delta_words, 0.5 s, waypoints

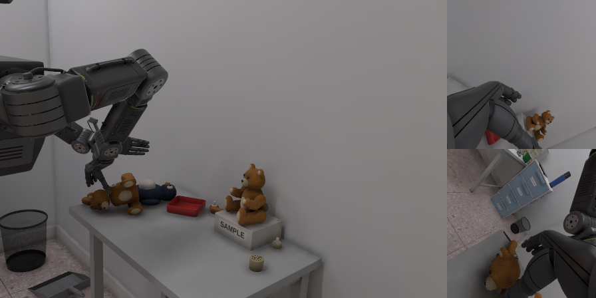R -374 474 1246, 16 96 21, -80 0 61, 81, tips 13 -8 104, 18 88 105, 3 88 105, -11 89 102, -23 86 87. L -281 347 1342, 68 -12 -73, -73 -15 -66, 81, tips 13 11 103, 17 -88 105, 3 -90 105, -11 -90 102, -23 -88 85. Base. Camera 562, 2 25 97, 100 -6 0

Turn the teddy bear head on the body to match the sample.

R right 15 up 33 away 13 cw 15 tipright 8t500500501i500499501m500498500r500499500l500500500 L right 0t500500500i500499499m500500500 B500500500
